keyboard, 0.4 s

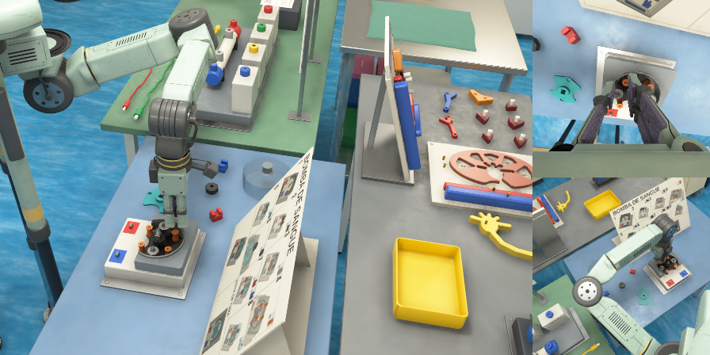R -138 864 860, 0 100 0, 1 0 -100, 20. Base. Camera 975, 4 66 75, 100 -6 0

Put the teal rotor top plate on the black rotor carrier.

> a10 f8 w86
